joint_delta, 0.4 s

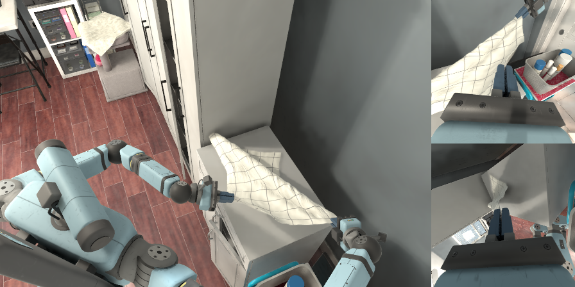R joints 51 113 -59 91 148 -56 25, 428 -753 1156, 65 39 -65, -56 -33 -76, 2. L joints 72 -18 -81 96 14 -49 48, 371 -391 1158, 35 -92 -18, -93 -33 -17, 2. Torso joints 287. Camera -128 -565 2162, 55 25 -79, 40 -92 -1

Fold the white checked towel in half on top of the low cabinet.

R530507476506486497505498 L500500500501500500500498
